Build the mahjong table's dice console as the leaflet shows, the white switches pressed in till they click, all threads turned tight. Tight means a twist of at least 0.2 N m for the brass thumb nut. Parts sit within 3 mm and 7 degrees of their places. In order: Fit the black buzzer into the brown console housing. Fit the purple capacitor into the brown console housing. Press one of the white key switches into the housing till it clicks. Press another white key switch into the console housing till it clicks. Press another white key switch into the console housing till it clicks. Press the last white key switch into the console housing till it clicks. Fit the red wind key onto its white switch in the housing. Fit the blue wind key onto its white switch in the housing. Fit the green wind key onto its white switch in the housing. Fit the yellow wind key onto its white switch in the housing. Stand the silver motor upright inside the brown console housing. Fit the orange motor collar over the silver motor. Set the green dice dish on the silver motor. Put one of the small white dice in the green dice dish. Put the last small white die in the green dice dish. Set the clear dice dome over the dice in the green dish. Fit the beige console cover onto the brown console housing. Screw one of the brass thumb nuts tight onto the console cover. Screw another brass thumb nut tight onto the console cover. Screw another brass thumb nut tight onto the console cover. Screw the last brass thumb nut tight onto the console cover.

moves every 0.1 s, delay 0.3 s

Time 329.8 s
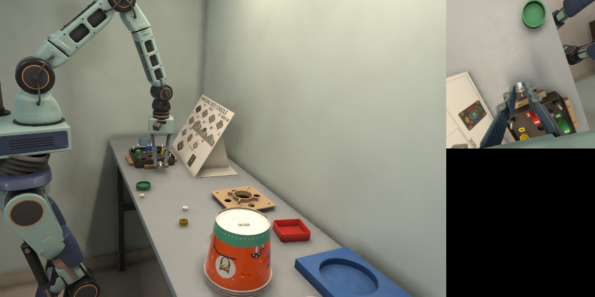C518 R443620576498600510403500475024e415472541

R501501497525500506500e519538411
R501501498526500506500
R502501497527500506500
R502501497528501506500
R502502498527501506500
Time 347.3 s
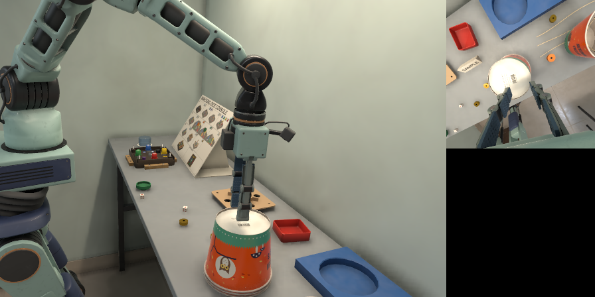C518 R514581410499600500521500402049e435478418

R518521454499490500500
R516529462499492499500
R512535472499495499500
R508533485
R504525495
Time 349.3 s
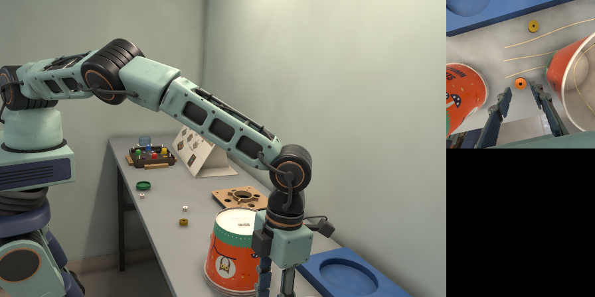C518 R527617379499600499542499409049e450517407

R500510500
hold
hold
R500499500500500500481
R500500500
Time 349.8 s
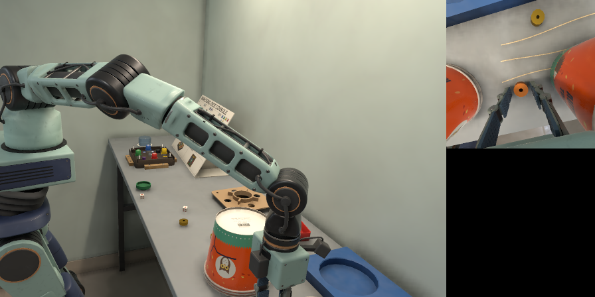C518 R527625380500600499542499409049e451522407

R500500500
hold
hold
hold
R500497500500500500495
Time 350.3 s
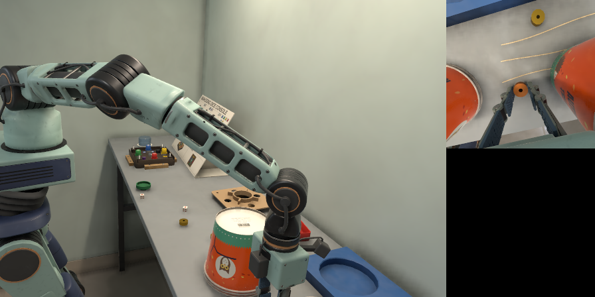C518 R527625380500600499542499409034e451522407

R500482500
R500464500e492478498
R499451502
R497448506
R495448514
R491452522
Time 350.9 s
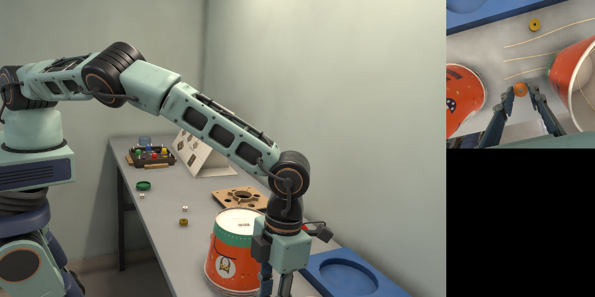C518 R527612380500600499542499409034e449513407

R488456531
R485463538
R483470542e481462512
R481475545
R480480548
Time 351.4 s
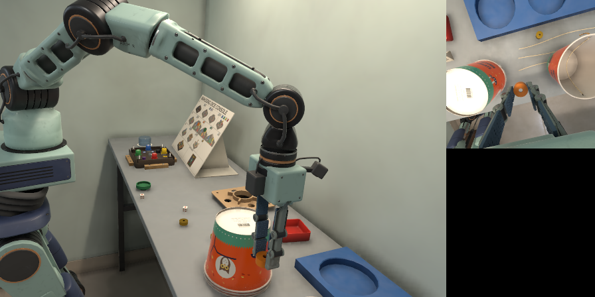C518 R520586395500600498542498409034e440489412

R481484550
R480487550
R480490550e485477518
R479492551501499500500
R479494551
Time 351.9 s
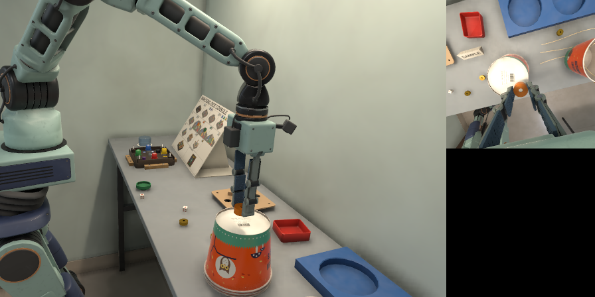C518 R510577419500600498542498409034e430471422

R480496552
R480498551
R479499551
R478500552e493490518
R479501551
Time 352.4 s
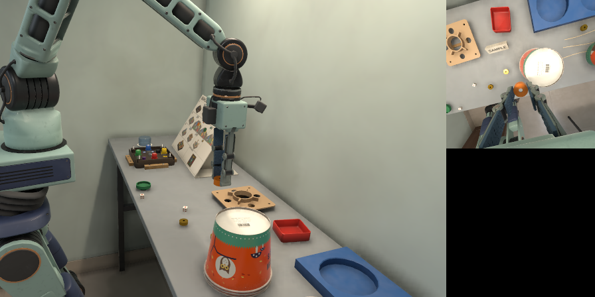C518 R499574446501600498542498409034e424460434

R479502550
R479503551
R479504551
R479504551
R479505551e504500516
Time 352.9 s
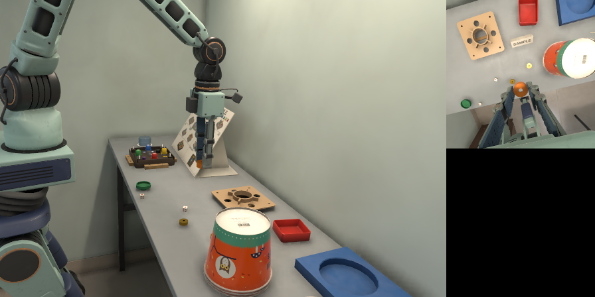C518 R487575474501600499543498410034e420455445

R479506551
R479507550
R480507550
R480508550
R479509550
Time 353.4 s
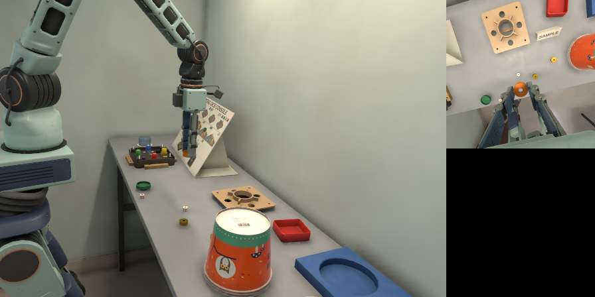C518 R475578501501600499543498410034e422455456

R479509551e514508522
R480509550
R479510549501500501500
R479511550
R479511550
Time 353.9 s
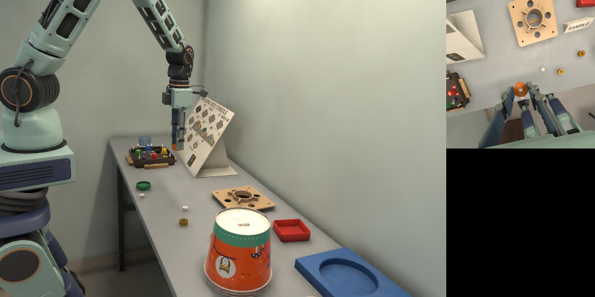C518 R463583528501600499543498410034e429459470

R480512549
R480512549e508517534
R479513550e507519535
R479513550e504520537
R480514550e502521538
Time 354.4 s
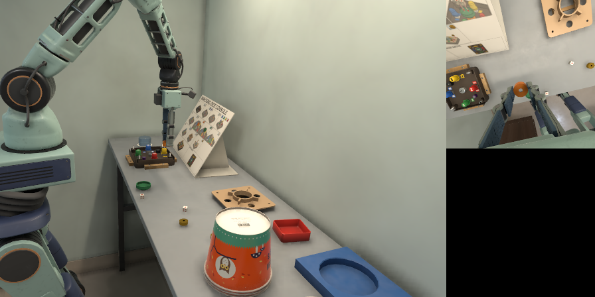C518 R451590558500600499542499409034e434467488

R480515549e499523538
R480516549e497525538
R480516548e494526537
R480517548e492529537
R480519547e490531537
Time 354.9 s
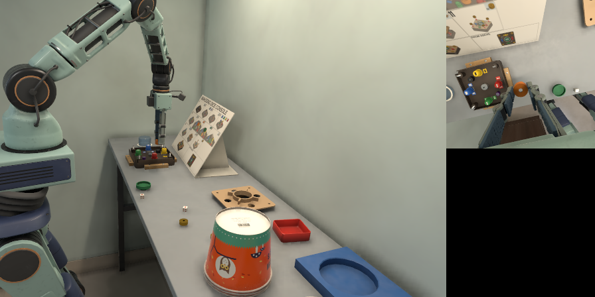C518 R439598585500600499543499409034e434480510

R482521545501500499500e488533535
R484522541
R489523527
R495521513
R499512503
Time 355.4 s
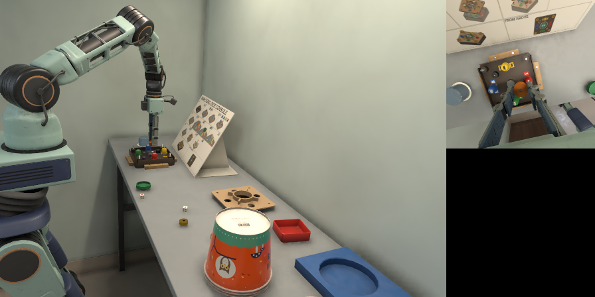C518 R430607606501600499543499409034e427498529

hold
hold
hold
hold
R500501500
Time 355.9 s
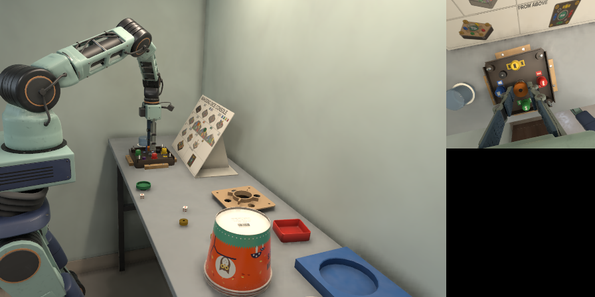C518 R428613610501600500543500409034e426502533

R501503500
R501505500
R501505500
R500505500
R500505500
R500506500
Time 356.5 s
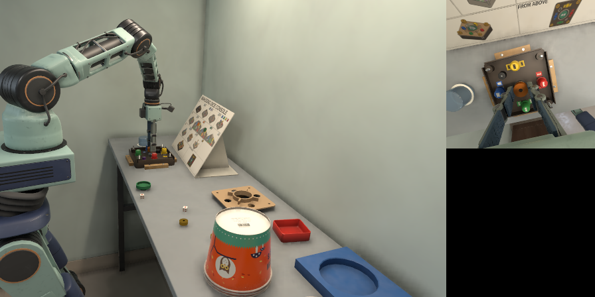C518 R429615610501600500543499410034e426503533

R500506500
R500506500
R500506500
R500506500
R500505500
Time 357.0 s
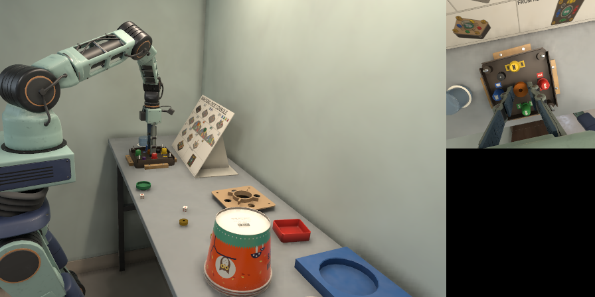C518 R429618610501600500543500410034e426505534

R500505500
hold
hold
hold
hold
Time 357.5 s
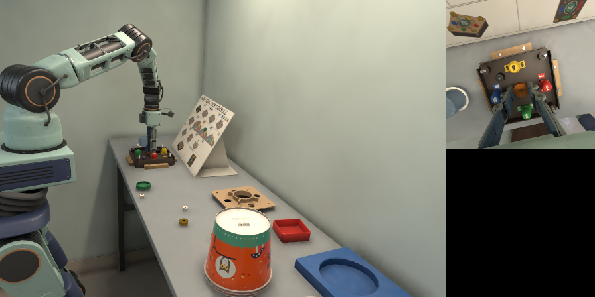C518 R429620610501600500543500410034e426506534

R501501500500500500510
R501501500500500500507
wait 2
R499492500
R500477499
R501469490500498500500
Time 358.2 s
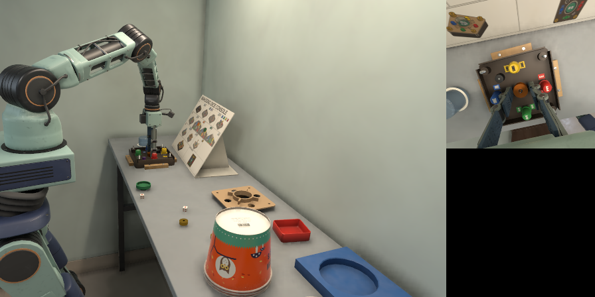C518 R429621610501600500543500410041e426507534

R502471474500495500500e510469477
R502480460500492500525
R504487452499491500500
R503492449499491501500
R504496448499492501500
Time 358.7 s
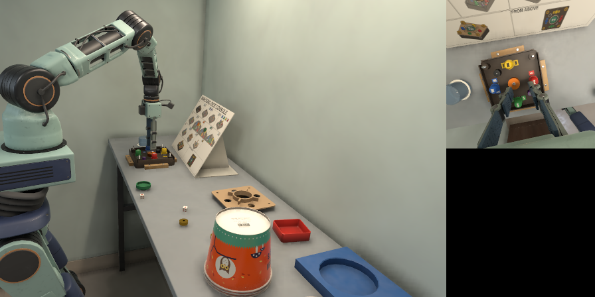C518 R430608600502600501549500413041e429493525

R504499448499492501500
R504501448499492500500e507479468
R504502448499492500500
R504504447499492501500
R504507448499492501500
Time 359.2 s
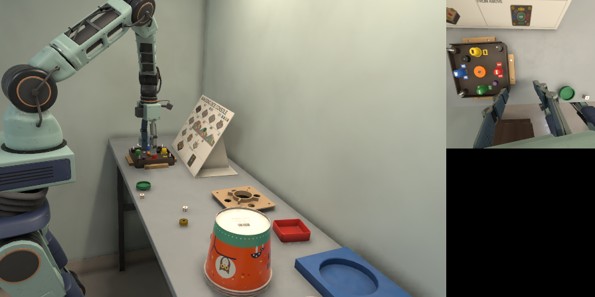C518 R432606569502600500563499422066e434477507

R504509449499492500500
R504514452499492500500
R503519456499492500500e506499486
R502522467499494500500
R501522484
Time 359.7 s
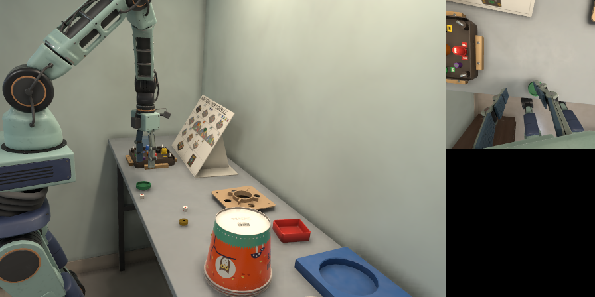C518 R435611544501600500573499432066e435470493

R500517496
R500508500
hold
hold
hold
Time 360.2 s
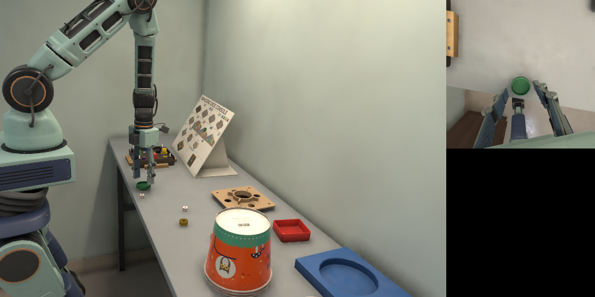C518 R435620535501600500577499436066e437473494

R500506500
R500511500
R500511501
R500508501
R500505500
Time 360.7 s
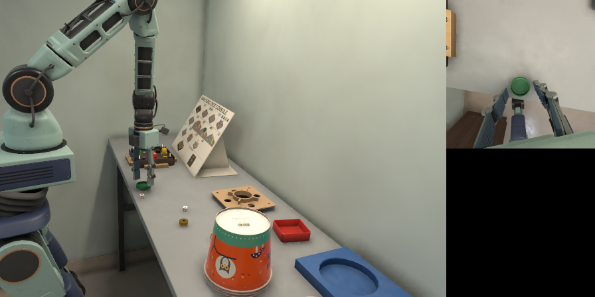C518 R435623535501600499577499436066e438474496

hold
hold
R500499500500500500481
hold
R500500500
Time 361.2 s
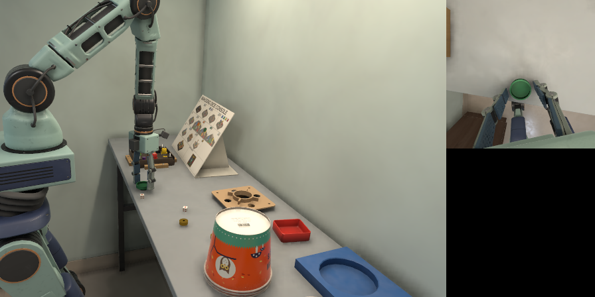C518 R435625535501600499577499436066e438476498

hold
R500498501
R499487504
R499476510500500500495
R499472523
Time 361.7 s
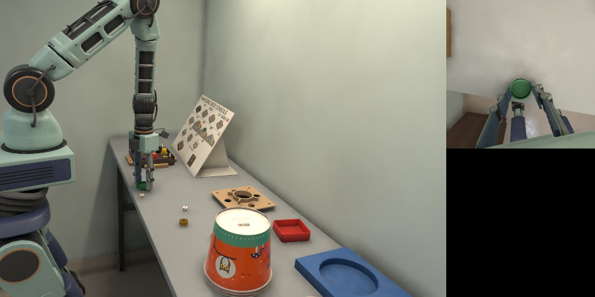C518 R435624536501600499577499436051e438475498

R498475538500499500500
R497480546e502505509
R496484548
R496487548
R496489550
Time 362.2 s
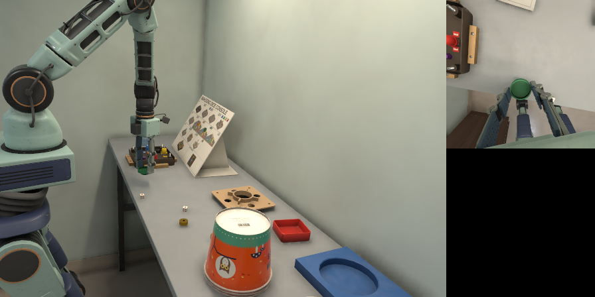C518 R434610553501600499577498437051e436473497

R496490551
R496492550
R497494549
R497496550e497524527
R497498550501499500500
